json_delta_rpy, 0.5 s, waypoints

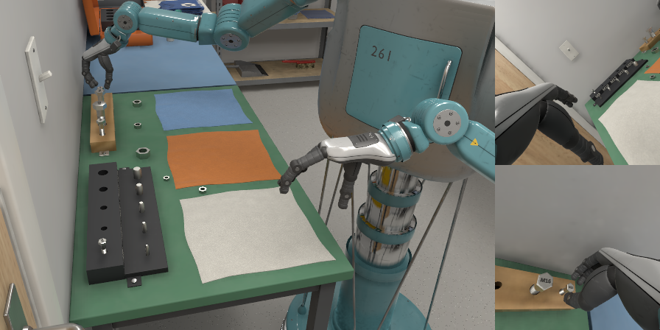R 272 -808 896, 0 0 -100, 43 -90 0, 27, tips 15 26 124, 21 68 126, 4 68 126. L 407 10 983, 32 -27 -91, -69 59 -42, 96, tips 15 12 123, 21 -106 124, 4 -106 125. Base. Camera 971 323 1430, -66 -54 -53, -65 76 4

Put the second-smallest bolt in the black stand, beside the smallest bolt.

{"right": {"position": {"x": 0.0, "y": -0.1, "z": -8.7}, "rotation": {"roll": -0.1, "pitch": 0.0, "yaw": 0.0}, "thumb": {"thumb_x": 0.0, "thumb_y": -0.3, "thumb_z": 0.0}, "index": {"index_x": 0.0, "index_y": 0.1, "index_z": 0.0}, "middle": {"middle_x": 0.6, "middle_y": -0.5, "middle_z": 0.1}}}
